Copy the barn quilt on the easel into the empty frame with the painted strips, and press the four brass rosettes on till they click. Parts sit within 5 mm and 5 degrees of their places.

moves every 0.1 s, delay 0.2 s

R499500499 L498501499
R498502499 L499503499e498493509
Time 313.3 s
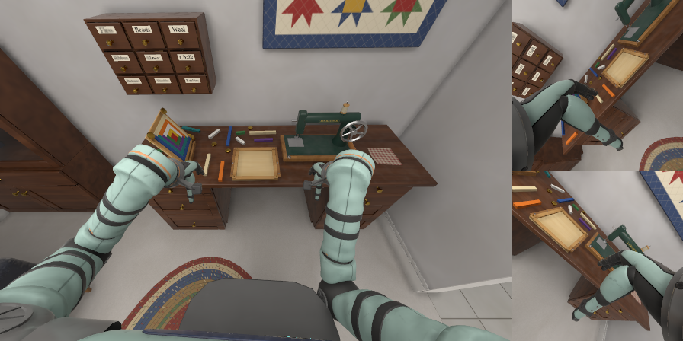C548 R545610332500600500506500600081t513490603i518589604m503590605e543620258 L454599324499600500495500400081t513510603i518411604m503410605e399603276 E503546

R498507499e516507505 L499508499e485484514
R499514499e524515507 L498513499e478481517
R499519499e522520508 L498519499e480485518
R499523499e522522507 L498524500e484490517
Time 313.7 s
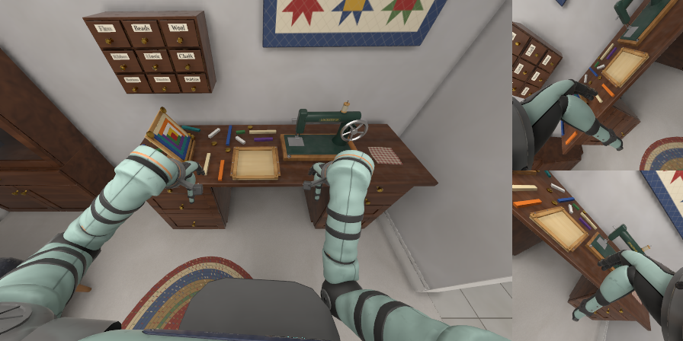C549 R545611332500600500506500600081t513490603i518589604m503590605e546620258 L455600323499600500495500400081t513510603i518411604m503410605e395599277 E503546

R499527499e526523505 L498527500e488496514
R499524499e521522506 L498524499e493500514
R499521498499500500500e514520508 L498521499e498505515
R498520498e512520508 L498521499499500499500e506521512
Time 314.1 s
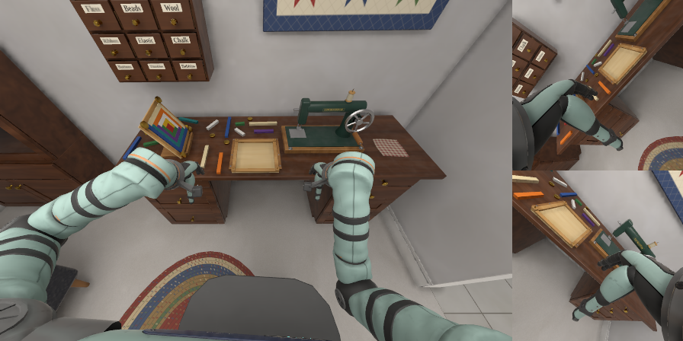C550 R545612328500600500506500600081t513490603i518589604m503590605e554620256 L454601320499600500495500400081t513510603i518411604m503410605e385585277 E503546

R498520499e513520507 L498523500e512536509
R499521499e514521507 L498526500498500500500e513537508
R499521499e514521507 L498528501498500500500e510531510
R499520499e512521508 L499530502498500500500e507528510
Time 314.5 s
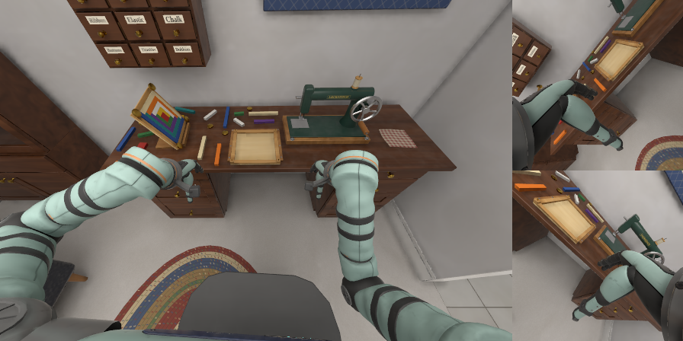C552 R544611324500600499506501600081t513490603i518589604m503590605e558620253 L454601316500600498495498400081t513510603i518411604m503410605e384583275 E503546

R499519499e511521508 L499530502498500500500e507526511
R498519498e511521508 L498530501497500500500e506525511
R498520498e513521508 L498531501497500500500e506526511
R499519499e512521509 L498531501497500500500e506526512
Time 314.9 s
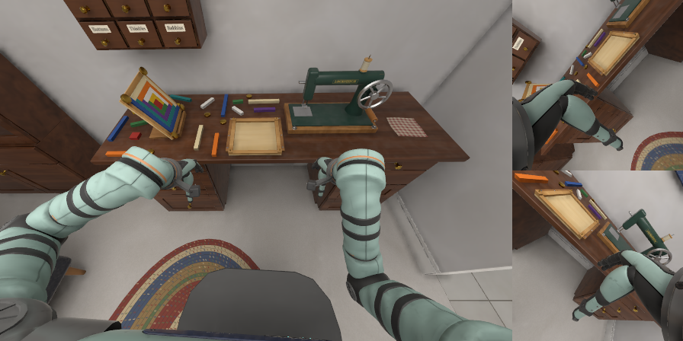C554 R544609319500600499506501600081t513490603i518589604m503590605e561619251 L454603312499600495495495400081t513510603i518411604m503410605e385586271 E503546

R499519499e513521510 L499532501497500500500e506527511
R499518498e515520510 L499532502497500500500e506527511
R498514498e511520512 L498528501497500500500e505523513
R498508498501500500500e504517515 L498519500e504517516
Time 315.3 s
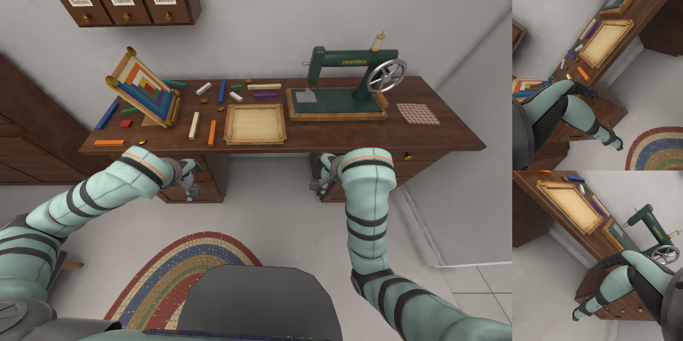C557 R544607313500600499505501600081t513490603i518589604m503590605e564618248 L454606307499599490495490401081t513510603i518411604m503410605e384586267 E503546

Re510507511 L498509500e504508513
R498499498 Le505502509
Re514495503
hold
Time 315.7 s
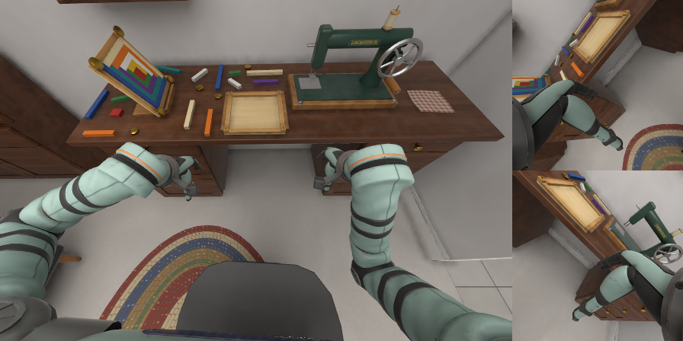C559 R544602309500600500506500600081t513490603i518589604m503590605e565618248 L453604303499599488495488401081t513510603i518411604m503410605e384585265 E503546

hold
hold
hold
Ri501500500
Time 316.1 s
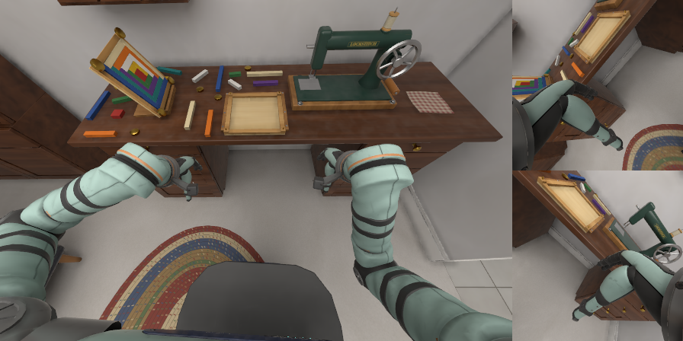C559 R544603309500600500506500600081t513490603i518589604m503590605e566617249 L453604304499599488495488401081t513510603i518411604m503410605e384586266 E503546

Ri502500500m501500500
Rm502500500
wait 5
B505500504
B514501513
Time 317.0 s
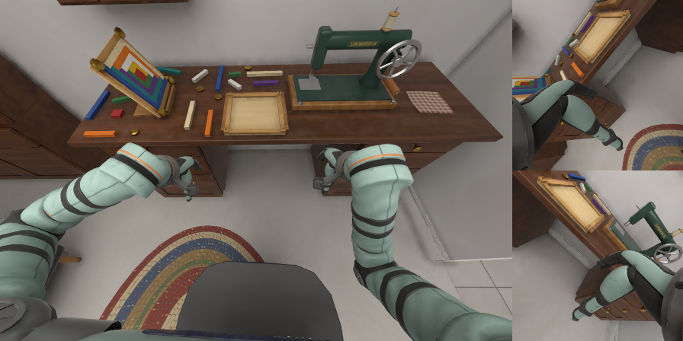C559 R544603309500600500506500600081t513490603i520589604m505590605e566617249 L453605304499599488495488401081t513510603i518411604m503410605e384586266 E503546

B526503524
B537504533
B545505541
B552506547
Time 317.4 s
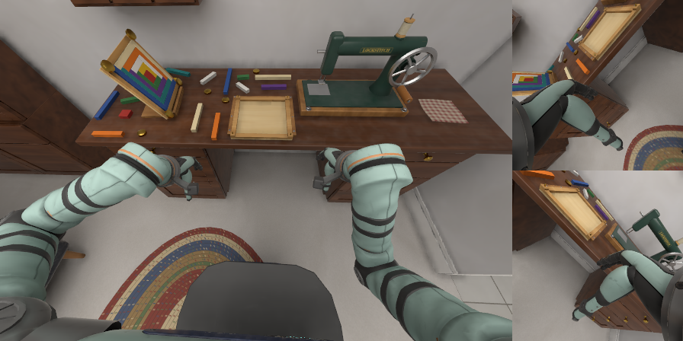C559 R544603310500600500506500600081t513490603i520589604m505590605e567617247 L454605304499599488495488401081t513510603i518411604m503410605e385586267 E503546

B557507551
B558508554
B558508553
B556507551
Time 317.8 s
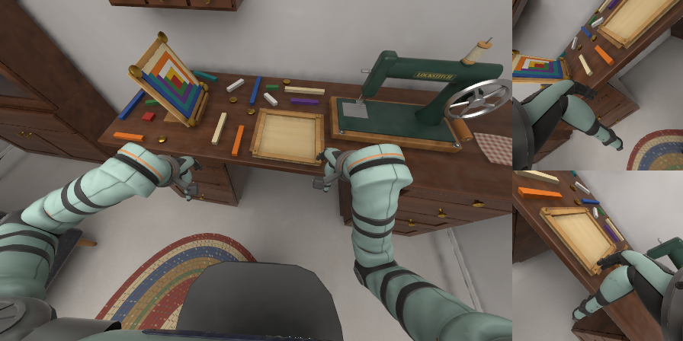C559 R543603310500600500506500600081t513490603i520589604m505590605e567617244 L453605304499599488495488401081t513510603i518411604m503410605e385586265 E503546

B550507545
B542506538
B534504531
R496497498 B524503522
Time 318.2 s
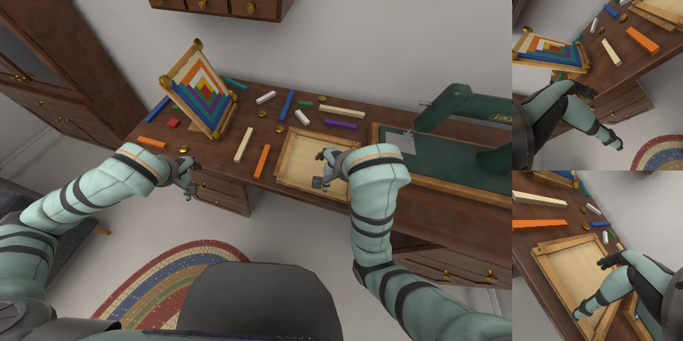C559 R542603310499600500505500600081t513490603i520589604m505590605e564617246 L452604304499599488495488401081t513510603i518411604m503410605e382586265 E503546

L497502499 B512501511
hold
L498501497500500500500
hold
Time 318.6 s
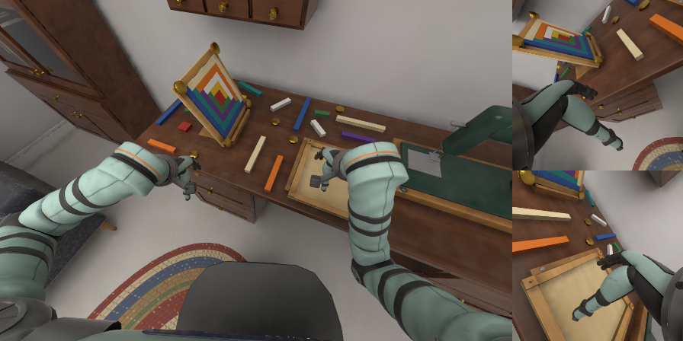C559 R542603310500600500506500600081t513490603i520589604m505590605e563617250 L452605304499599487495487401081t513510603i518411604m503410605e382586265 E503546

hold
hold
hold
hold
